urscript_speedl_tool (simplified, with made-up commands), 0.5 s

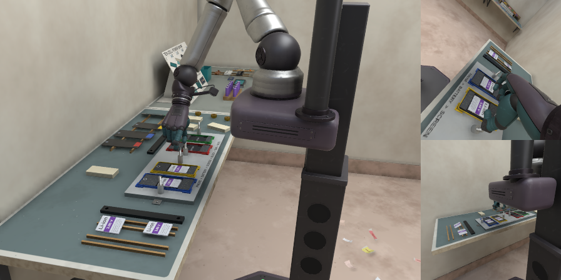R -88 476 1065, 0 100 0, -22 0 -97, 32, tips 15 15 108, 16 79 108, 6 44 74, -10 39 64, -22 39 58. Base. Camera 573, 0 39 92, 100 -1 0

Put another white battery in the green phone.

speedl(in_tool([0.008, 0.051, -0.001, 0.00, 0.00, 0.00]), a=5)
rq_move(174)
set_thumb([0.000, 0.002, -0.002])
set_index([0.000, -0.002, -0.003])
set_middle([0.000, 0.000, 0.000])
set_ring([0.000, 0.003, 0.003])
set_little([0.002, 0.000, 0.002])
set_base([0.000, 0.000, 0.000])
